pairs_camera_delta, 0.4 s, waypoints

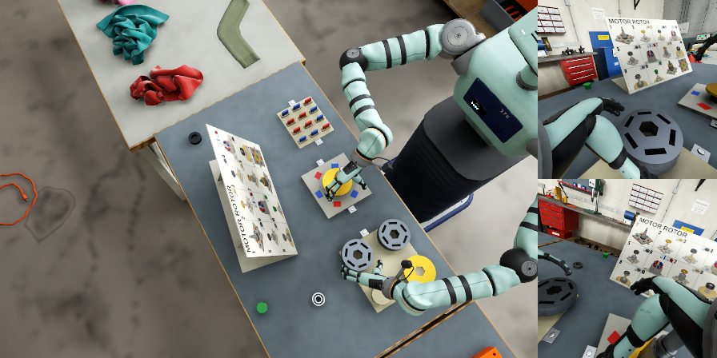R 245 45 1195, 16 71 68, -95 29 -8, 81, tips 13 -19 99, 18 98 99, 3 98 100. L 289 269 1197, -7 -33 94, 99 -15 1, 81, tips 13 19 99, 18 -97 99, 4 -98 100. Base. Camera 1279, -4 -34 -94

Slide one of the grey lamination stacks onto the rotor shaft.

R: position x=+32 y=+158 z=+22 rotation rx=-11.4 ry=+5.9 rz=+4.0 thumb thumb_x=+0 thumb_y=-1 thumb_z=+0 index index_x=+0 index_y=-1 index_z=+0 middle middle_x=+0 middle_y=+0 middle_z=+0 | L: position x=+1 y=+2 z=+4 rotation rx=+0.0 ry=+0.0 rz=+0.4 grip=-1 thumb thumb_x=+0 thumb_y=+0 thumb_z=+0 index index_x=+0 index_y=+0 index_z=+0 middle middle_x=+0 middle_y=+0 middle_z=+0 | base forward=+0 left=+0 turn_left=+0.0
